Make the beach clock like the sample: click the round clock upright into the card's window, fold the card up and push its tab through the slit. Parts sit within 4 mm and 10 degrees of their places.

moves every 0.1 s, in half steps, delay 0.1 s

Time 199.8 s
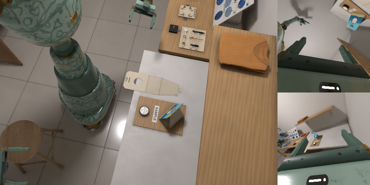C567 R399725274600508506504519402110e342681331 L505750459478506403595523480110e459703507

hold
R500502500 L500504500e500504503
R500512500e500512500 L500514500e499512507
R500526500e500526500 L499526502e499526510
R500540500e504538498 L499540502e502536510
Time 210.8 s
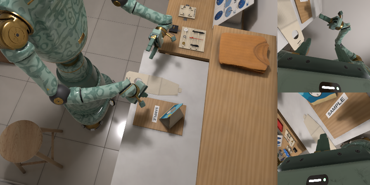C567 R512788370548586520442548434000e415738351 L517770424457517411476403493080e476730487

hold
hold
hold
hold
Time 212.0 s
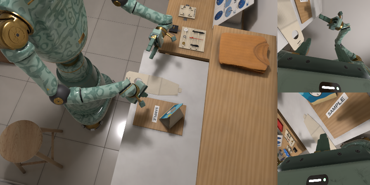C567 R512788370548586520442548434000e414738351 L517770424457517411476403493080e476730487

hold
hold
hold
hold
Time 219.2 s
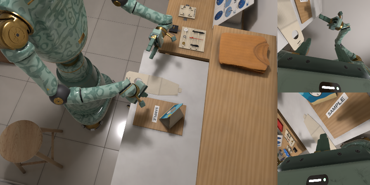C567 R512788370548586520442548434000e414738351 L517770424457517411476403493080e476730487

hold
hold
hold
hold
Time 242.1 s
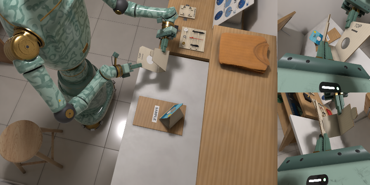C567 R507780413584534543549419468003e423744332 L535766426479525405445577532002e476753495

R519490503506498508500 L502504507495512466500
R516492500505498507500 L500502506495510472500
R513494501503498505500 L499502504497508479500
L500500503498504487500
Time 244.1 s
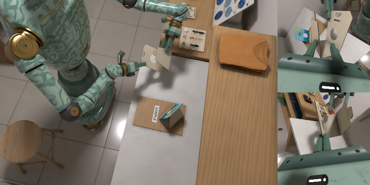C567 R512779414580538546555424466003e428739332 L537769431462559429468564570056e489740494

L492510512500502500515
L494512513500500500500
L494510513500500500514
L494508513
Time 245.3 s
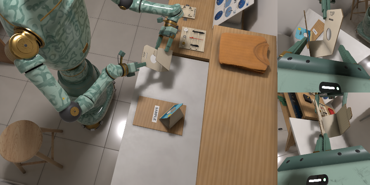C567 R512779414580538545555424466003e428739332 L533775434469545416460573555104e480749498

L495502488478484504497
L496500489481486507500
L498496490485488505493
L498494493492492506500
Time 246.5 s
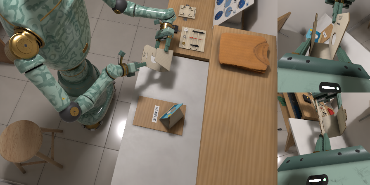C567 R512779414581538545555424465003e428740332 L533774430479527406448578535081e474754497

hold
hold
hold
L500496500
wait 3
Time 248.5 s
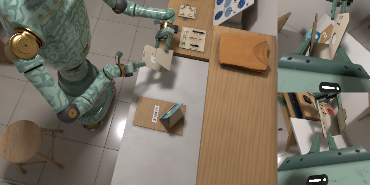C567 R507776411581538545555424465025e423737326 L533773430479527406448578535081e474754497

R455490479 L478508516505494510497
R470502492 L470512522505492512500
R482512500 L465514525508490515500
R486518501 L462514528508488518500
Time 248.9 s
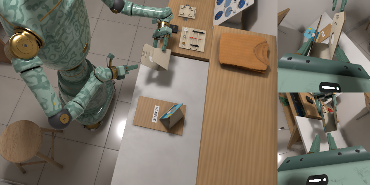C567 R498775407581538545555424465025e418736323 L528776434481530406440572535072e467758503

R489518501 L463514526508490518500
R490514502 L469512523507492514500
R493510502 L477510517505494510500
L486506509503496505500
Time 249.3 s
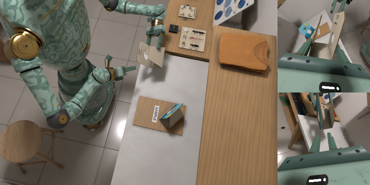C567 R496779408581537545555424465025e416739323 L521778439485533407430563534072e459761509

hold
hold
hold
R494506500 L480506514505494510500
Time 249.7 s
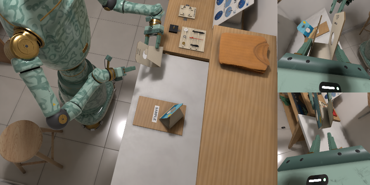C567 R496779408581538545555424465025e416739323 L520779440485534407429562534072e458761510

R489514504 L461516529510488519500
R486520504 L446522540511484523500
R483522504501500498500 L439524545513482528500e430508543
R485524502 L438526546515480529500
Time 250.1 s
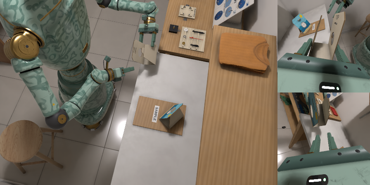C567 R493783408581537545554424465025e413741325 L510783448490540409416546530072e447763518

R483524501 L436528545515480529500
R485524502 L435528547515482529500
R485524502 L438528546515482529500
R486524504 L445532545515480529500
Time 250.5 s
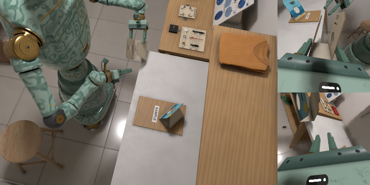C567 R490789409581537545554424465025e410744326 L497789458493549413405524521072e432761528

R486522504 L455540543514478526500e446490522
R486522504 L471550542517478523500e455496509
R487522502500502497500 L485558538520476520500
R490522502 L492564536521474518500
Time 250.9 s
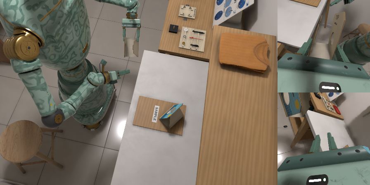C567 R487794409582536545553423465025e406748328 L490800467498559419400505505072e422760531

R489520504500500500500 L497566537522474517500
R489520504 L497568537521474516500
R489522504 L497568537521474516500e485506484
R490520505 L497566537522474517500e487506481
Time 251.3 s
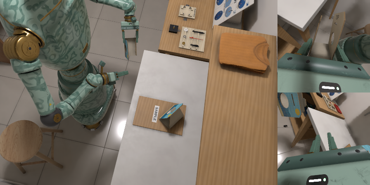C567 R485798410582536545553423465025e404750330 L490814474505571429401493486072e418761529

R489520504 L497566540522474517500e492506485
R490520502 L497566540522472517500e495506485
R490522502 L497564540521472516500e496508483
R492518503501500498500 L497560540521474516500e499508483
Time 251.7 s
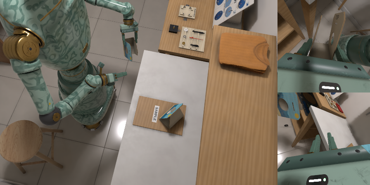C567 R483803411582536545554423465025e402752332 L489828483508582443408485465072e417762526

R490518505 L497560543522472514500
R490518505 L499558544522472514500
R492518503 L497556543522472514500
R490518502 L497558543522472514500
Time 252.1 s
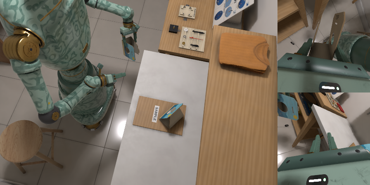C567 R481807412582536545553423465025e400754334 L489841492509590458419482444072e418764523

R490516502 L497556543521472513500
R493514502 L498546536518478513500
R496510502 L497534527513484509500
R497506500 L498518514509490505500
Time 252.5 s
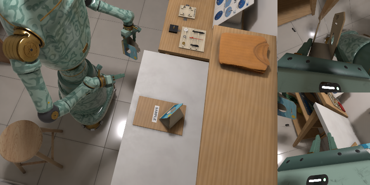C567 R479810412582536545553423465025e398756336 L489852499506596471431483430072e421765519

R497502500
hold
hold
hold
B500505500
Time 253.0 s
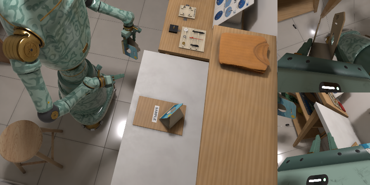C567 R479810412582536545553423465025e398756336 L488852500506596473433484428072e421765519

B499513500
R500500503498500499500 L500500503 B497522500
B496530500
B496538500
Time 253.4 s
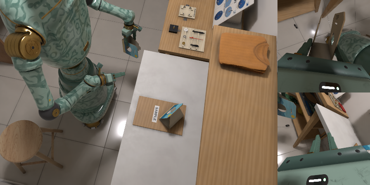C567 R481811418582535545553423465025e400756344 L490852506506596473432484428072e423765527

B496543500
B496546500
B495546500
B495546500
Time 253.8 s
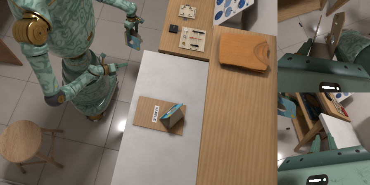C567 R485811437582536545553423465025e404756363 L494852525506596473432484428072e428765546

B495543500
B496538501
B497531501
B498524500
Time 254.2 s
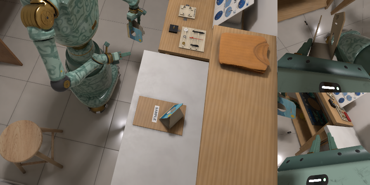C567 R489810454582536545553423465025e408756379 L498852542506596473433484428072e431765562

B498515500
hold
hold
hold
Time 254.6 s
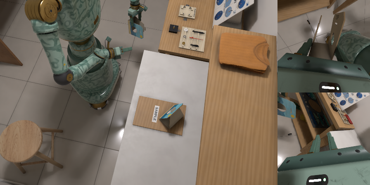C567 R490810459582536545553423465025e409756383 L499852547506596473433484428072e432765566

hold
hold
hold
R498504499 L500504500
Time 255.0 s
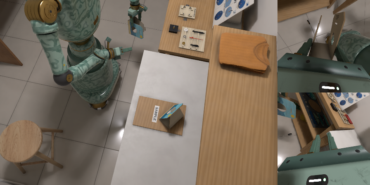C567 R490811459582536545553423465025e409756383 L499852547506596473433484428072e432765566

R500510500e497512500 L500510500e502506510
R500518500e497522500 L500516500e502514515
R499524502e498528499 L499524502e502520515
R500530500e500532497 L498530499e504526514
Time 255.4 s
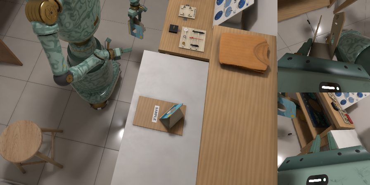C567 R490814459582536545553423465025e409760383 L499855547506596473433484428072e433768568

R500536500e500540497 L497536500e504532514
R500542500e498546499 L500542500e505536512
R498548499e499548502 L499548502e509538511
R498554499e499548504 L500554500e512538508
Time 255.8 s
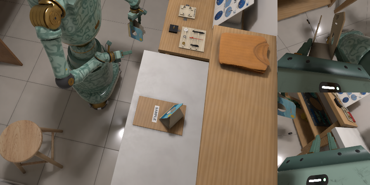C567 R490822459582536545553423465025e408769383 L499864547506596473433484428072e434775571

R500548500e502546501 L500548500e508538507
R500542500e501546498 L500542500500500500500e506536508
R500540500e503544497 L499540502e503536508
R500542500502500501500e503544497 L499540502e505536507
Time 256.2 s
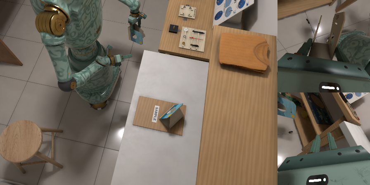C567 R490833459582536545553423465025e409779383 L499874547506596473433484428072e436783572

R500542500e503544497 L500540500e505536507
R500542500e501546498 L498542499e508536507
R500540500e500544497 L500540500e505536507
R500538500e501542496 L499538502e505534507
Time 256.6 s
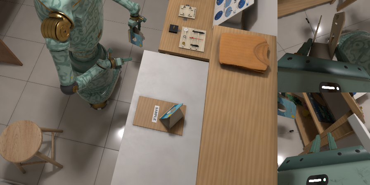C567 R490842459582536545553423465025e409788382 L498883547506596473433484428072e437791573

R497542500e503544497 L499542502e506536505
R500540500e503544497 L498542499e506536505
R500540500e503544497 L500540500502500501500e508536507
R500538500e501542496 L500538500e506534508
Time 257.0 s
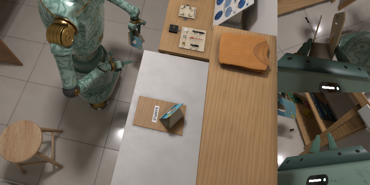C567 R490850459582536546553423465025e410798382 L498892547506596473433484428072e438798575

R498544499e503544497 L500542500e508536507
R498542499e503544497 L500542500e506534505
R500540500e503544497 L500540500e506534505
R499540502e503544497 L500538500e505534507
